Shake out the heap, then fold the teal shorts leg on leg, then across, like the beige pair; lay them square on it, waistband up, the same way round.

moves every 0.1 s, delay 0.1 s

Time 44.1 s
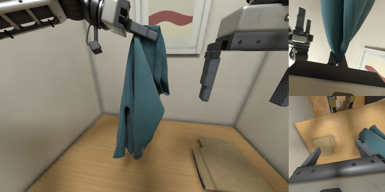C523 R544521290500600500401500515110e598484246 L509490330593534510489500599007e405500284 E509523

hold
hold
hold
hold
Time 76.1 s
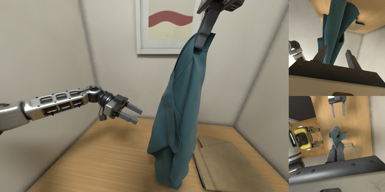C523 R534498319475597505515499599003e574479259 L496561334589539478524501597060e397541294 E509523

hold
hold
hold
hold
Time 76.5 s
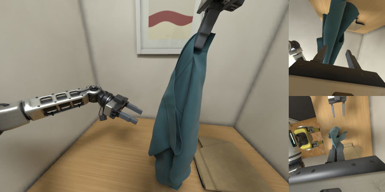C523 R534498319475597505515499599003e574479259 L496561334589539478524501597060e397541294 E509523

hold
hold
hold
hold
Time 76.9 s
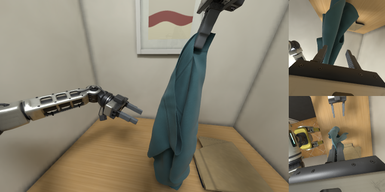C523 R534498319475597505515499599003e574479259 L496561334589539478524501597060e397541294 E509523

hold
hold
hold
hold
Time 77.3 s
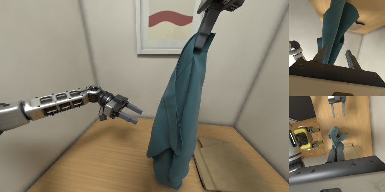C523 R534498319475597505515499599003e574479259 L496561334589539478524501597060e397541294 E509523

hold
hold
hold
hold
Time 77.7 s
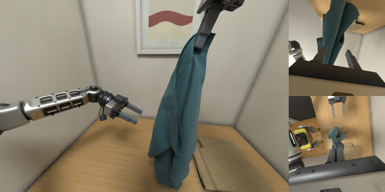C523 R534498319475597505515499599003e574479259 L496561334589539478524501597060e397541294 E509523

hold
hold
hold
hold
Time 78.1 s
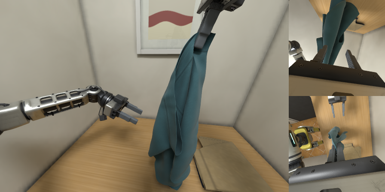C523 R534498319475597505515499599003e574479259 L496561334589539478524501597060e397541294 E509523

hold
hold
hold
hold
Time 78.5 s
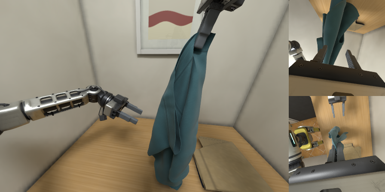C523 R534498319475597505515499599003e574479259 L496561334589539478524501597060e397541294 E509523

hold
hold
hold
hold
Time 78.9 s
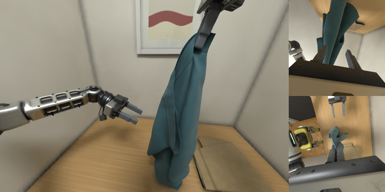C523 R534498319475597505515499599003e574479259 L496561334589539478524501597060e397541294 E509523

R500499500500503500500
R500499500500506500500 L500500500500500499500
R500499500500508500500 L501500500500499499500
R501499501500511500500 L501500500
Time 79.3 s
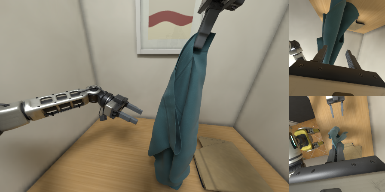C523 R534497319475597506521499598003e575479258 L496561335590538478523500597060e397542294 E509523

R501498501500514501500 L501500499500499499500
R501498500500516501500 L501501499500499499500
R500498500500517500500 L501501499500499499500
R500499500500517500500e501499496 L502500500500498499500
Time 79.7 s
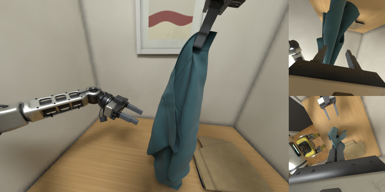C523 R534497319476597511542500591003e575477256 L496561334590537480522500598060e397542293 E509523

R500498501500517500500 L502500500500498498500
R501498501500517500500e502499497
R501498500500517500500 L501500499500499499500
R501499500500518500500 L501501499500498499500
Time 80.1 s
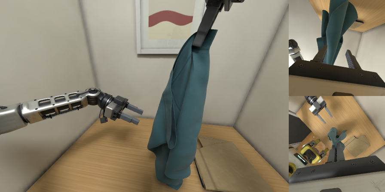C523 R534497319480597516564500577003e575477254 L497561334592535482520500598060e396543293 E509523

R501498500501518500500e501499497 L501501500
R500498500501518500500 L501500500500499499500
R501499501500518501500 L502500500500499498500
R501498500500518500500 L502501499500499498500
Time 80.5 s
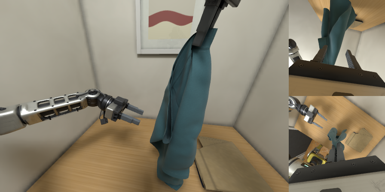C523 R535496320486597522582500557003e575476252 L498562334593534484518500598060e395543292 E509523

R500497500500518500500e498499500 L501500499500498499500
R501498500500518500500 L501500500499498499500
R502499500500518500500 L501501500499499499500
R501498499500518500500 L502501499500499499500
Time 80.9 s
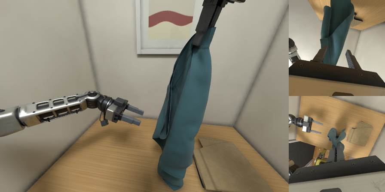C523 R535496320492597524595500532003e574475252 L498562334594532486515500599060e395544292 E509523

R500498499500518500500e497500501 L501500499500499499500
R501498500500518500500 L501500499500499499500
R502499501500517500500 L502501500500499499500
R501498499501517500500 L502501500500498498500
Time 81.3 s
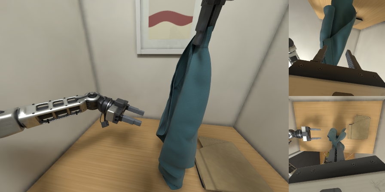C523 R536495320498597525600500508003e572474251 L499562334594531487514500599060e395545291 E509523

R501498498501516500500
R501498499500516500500 L501500499500499499500
R501498500500515500500e495502504 L501500500500499499500
R500498500500513500500 L501501500500499499500
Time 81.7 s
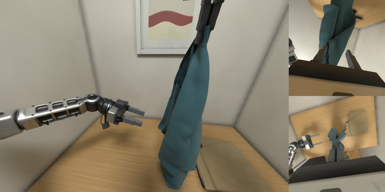C523 R536495319505597525598500480003e568473250 L500562334595528489512500599060e394545291 E509523

R501499499500509500500 L501500500500499499500
R500499499500507500500
hold
hold
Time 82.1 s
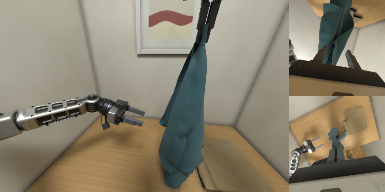C523 R536494319508597524595500468003e567473252 L500562334596527490511499599060e394546291 E509523

hold
hold
hold
hold
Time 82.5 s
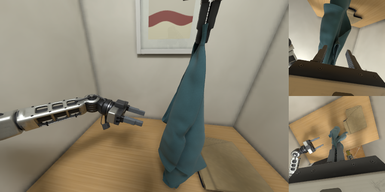C523 R536494319508597524595500468003e567473252 L500562334596527490511499599060e394546290 E509523

hold
L500500499
hold
hold
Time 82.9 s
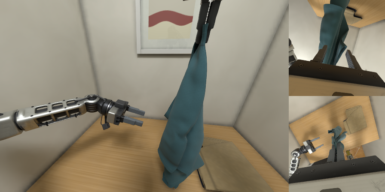C523 R536494319508597524595500468003e567473252 L500562333596527490511499599060e394546290 E509523

hold
hold
hold
hold
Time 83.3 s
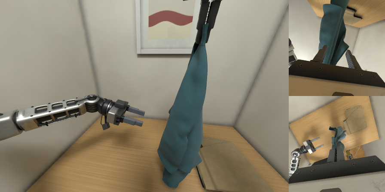C523 R536494319508597524595500468003e567473252 L500562333596527490511499599060e394546290 E509523

hold
hold
hold
hold
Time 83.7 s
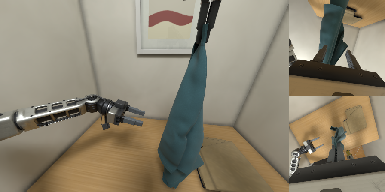C523 R536494319508597524595500468003e567473252 L500562333596527490511499599060e394546290 E509523

hold
hold
hold
hold
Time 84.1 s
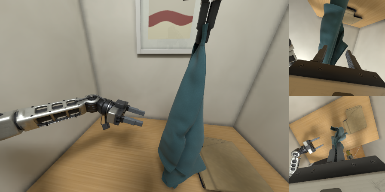C523 R536494319508597524595500468003e567473252 L500562333596527490511499599060e394546290 E509523

hold
hold
hold
hold
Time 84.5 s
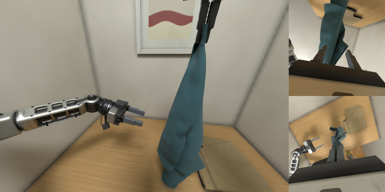C523 R536494319508597524595500468003e567473252 L500562333596527490511499599060e394546290 E509523

hold
hold
hold
hold
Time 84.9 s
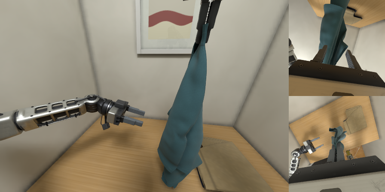C523 R536494319508597524595500468003e567473252 L500562333596527490511499599060e394546290 E509523

hold
hold
hold
hold
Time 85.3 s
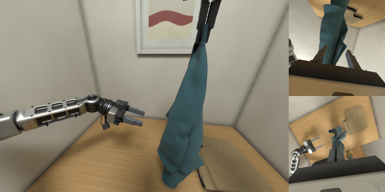C523 R536494319508597524595500468003e567473252 L500562333596527490511499599060e394546290 E509523

hold
hold
hold
hold
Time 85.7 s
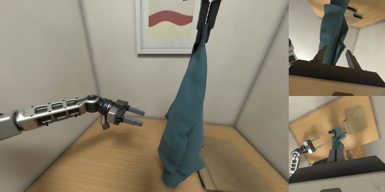C523 R536494319508597524595500468003e567473252 L500562333596527490511499599060e394546290 E509523

hold
hold
hold
hold
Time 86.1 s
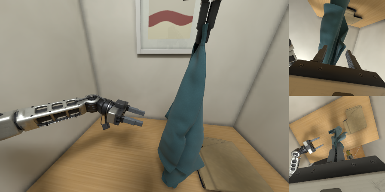C523 R536494319508597524595500468003e567473252 L500562333596527490511499599060e394546290 E509523

hold
hold
hold
hold
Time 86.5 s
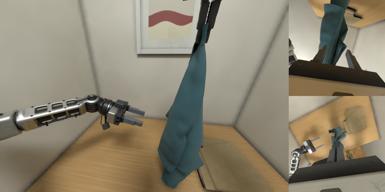C523 R536494319508597524595500468003e567473252 L500562333596527490511499599060e394546290 E509523

hold
hold
hold
hold
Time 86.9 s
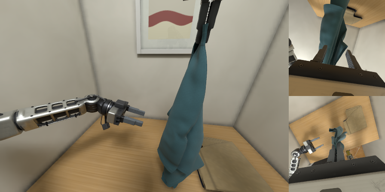C523 R536494319508597524595500468003e567473252 L500562333596527490511499599060e394546290 E509523

hold
hold
hold
hold
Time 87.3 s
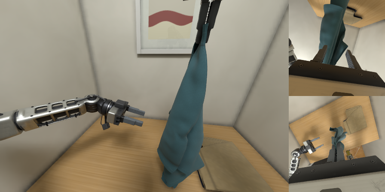C523 R536494319508597524595500468003e567473252 L500562333596527490511499599060e394546290 E509523

hold
hold
hold
hold
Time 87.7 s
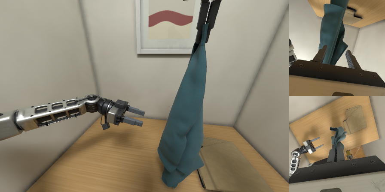C523 R536494319508597524595500468003e567473252 L500562333596527490511499599060e394546290 E509523

hold
hold
hold
hold
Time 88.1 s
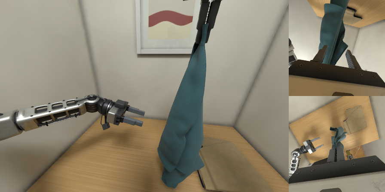C523 R536494319508597524595500468003e567473252 L500562333596527490511499599060e394546290 E509523

hold
hold
hold
hold
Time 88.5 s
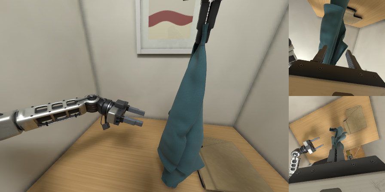C523 R536494319508597524595500468003e567473252 L500562333596527490511499599060e394546290 E509523

hold
hold
hold
hold
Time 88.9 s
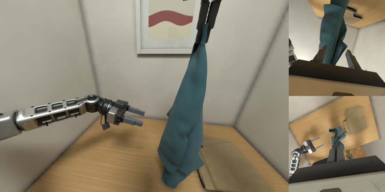C523 R536494319508597524595500468003e567473252 L500562333596527490511499599060e394546290 E509523

hold
hold
hold
hold
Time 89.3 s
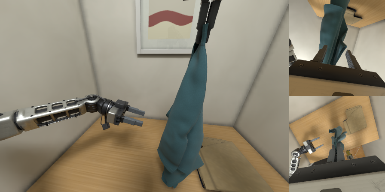C523 R536494319508597524595500468003e567473252 L500562333596527490511499599060e394546290 E509523

hold
hold
hold
hold
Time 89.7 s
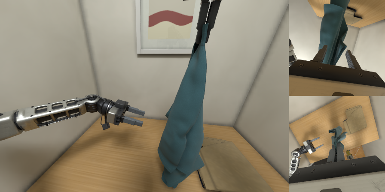C523 R536494319508597524595500468003e567473252 L500562333596527490511499599060e394546290 E509523

L504497505500502501500
L509494510500505503500
L516492514501509504500
L520491516501511505500
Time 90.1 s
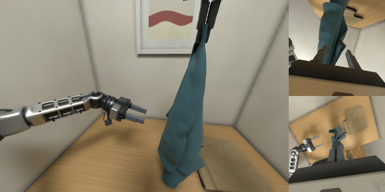C523 R536494319508597524595500468003e567473252 L502561336594530485516500599060e397545293 E509523

L523492516501512506500
L525493515502512506500
L526495512502510504500
L526497508501507503500
